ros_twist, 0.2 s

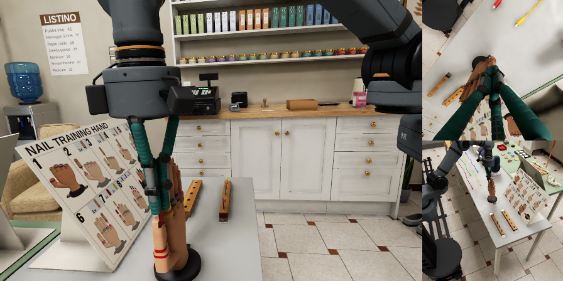R 588 279 949, -1 0 -100, -16 99 0, 3. Base. Camera 409 575 1127, 28 -93 -24, -96 -28 -4

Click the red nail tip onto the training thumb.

twist: {linear: {x: -0.004, y: 0.000, z: -0.020}, angular: {x: 0.00, y: 0.00, z: 0.00}}
gripper: {position: 0.001}
cmd_vel: {linear: {x: 0.000, y: 0.000}, angular: {z: 0.00}}
